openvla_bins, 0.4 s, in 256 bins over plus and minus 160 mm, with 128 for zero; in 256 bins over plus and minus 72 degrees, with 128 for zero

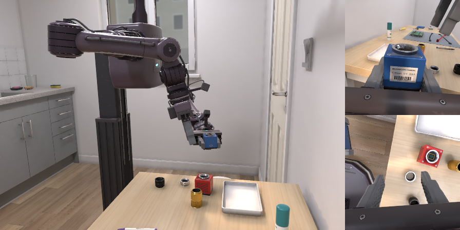R 58 74 858, 27 96 11, 4 11 -99, 58. L 136 107 970, 3 20 -98, -100 3 -2, 45. Camera 1187, -3 -98 -20

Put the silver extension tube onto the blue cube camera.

115 186 117 134 123 147 114 128 128 128 128 128 128 80
